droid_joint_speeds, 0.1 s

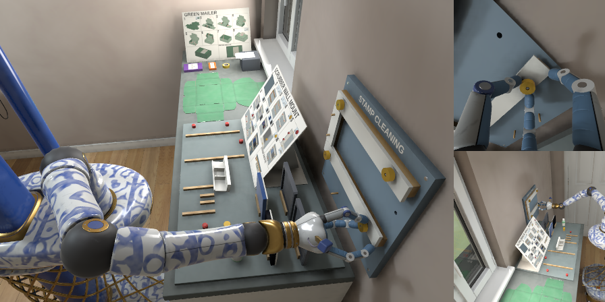R joints 65 75 63 93 -35 -34 134, 768 -216 222, 100 0 0, 0 -20 -98, 45, tips 0 -23 146, 39 22 149, -20 12 146. Torso joints 590. Base. Camera 460 -554 801, 3 74 -67, 100 -8 -4

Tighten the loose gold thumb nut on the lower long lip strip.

[-0.28, -0.38, -0.56, 0.00, -0.10, -0.32, -1.02, 0.79, 0.000, 0.012, -0.006, -0.023, -0.016, -0.002, 0.015, -0.009, -0.008, -0.001, -0.003, 0.002, 0.01]
